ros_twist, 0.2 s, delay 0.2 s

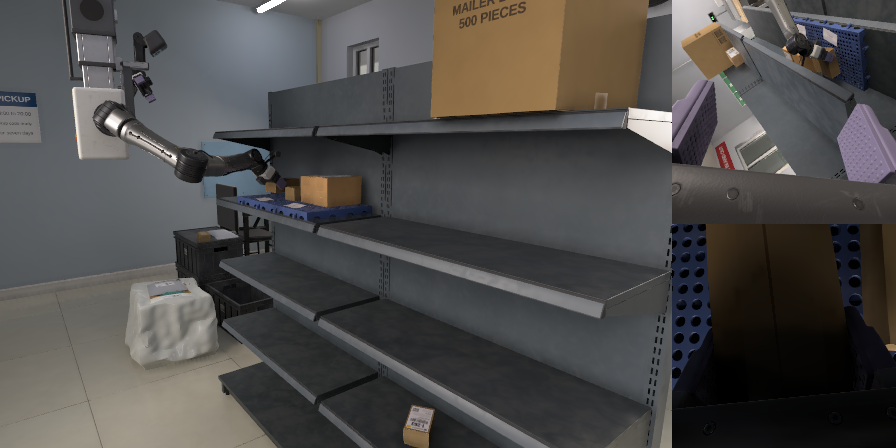R 671 -231 738, 71 24 -66, 32 -95 0, 76. L 189 288 1167, 20 -85 -49, 43 52 -73, 94. Base. Camera 78 -2112 915, 42 89 -18, 91 -42 0

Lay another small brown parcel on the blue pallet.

right_twist: {linear: {x: 0.033, y: 0.002, z: -0.043}, angular: {x: 0.00, y: -0.01, z: -0.12}}
right_gripper: {position: 0.072}
left_twist: {linear: {x: 0.000, y: 0.000, z: 0.000}, angular: {x: 0.00, y: 0.00, z: 0.00}}
left_gripper: {position: 0.094}
cmd_vel: {linear: {x: 0.000, y: 0.000}, angular: {z: 0.00}}
